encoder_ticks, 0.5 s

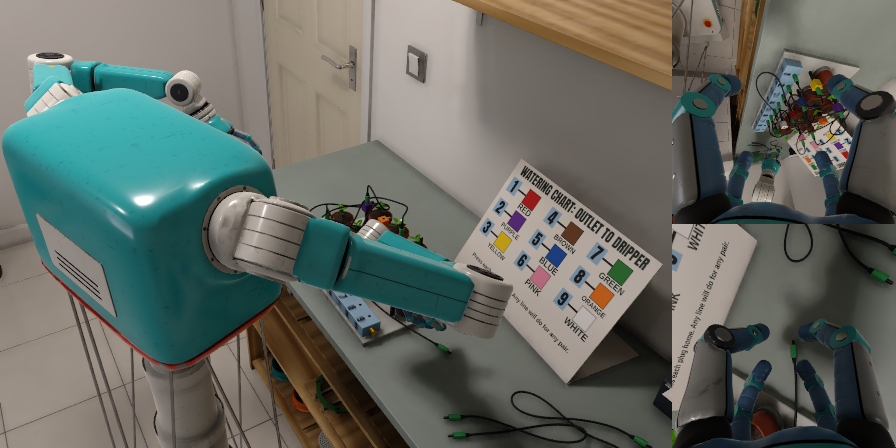R joints 47 51 -77 116 29 -109 -54, 398 -337 120, 32 -59 -74, -51 55 -66, 40, tips 0 -27 123, 26 0 123, 0 26 123, -27 0 123. L joints 37 78 -46 125 87 -53 -86, 395 254 237, 23 -49 -84, 74 65 -18, 99, tips 0 56 123, 56 0 123, 0 -56 123, -56 0 124. Torso joints 586. Base. Camera -406 -787 1003, 60 54 -59, 67 -74 0
2586,2624,1173,3368,2380,809,1435,40,0,-27,123,26,0,123,0,26,123,-27,0,123,2469,2940,1527,3468,3040,1443,1068,99,0,56,123,56,0,123,0,-56,123,-56,0,124,586,0,0,2048

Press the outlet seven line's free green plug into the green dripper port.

2628,2500,1081,3109,2443,884,1172,40,0,-27,123,27,0,123,0,27,123,-27,0,123,2469,2940,1527,3468,3040,1443,1067,100,0,56,123,56,0,123,0,-56,123,-56,0,123,586,0,0,2048
